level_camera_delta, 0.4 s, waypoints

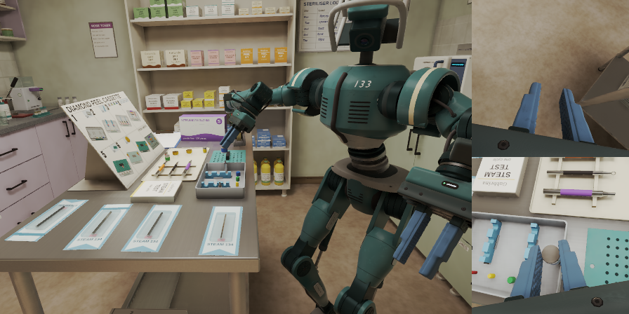R -46 262 917, -61 77 -20, -29 1 96, 21. L 230 258 309, -56 77 -32, -48 1 88, 24. Base. Camera 367, -1 32 95, 100 3 0

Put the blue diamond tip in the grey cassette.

R544540462501537500480 L500501499500500500500 B500500500
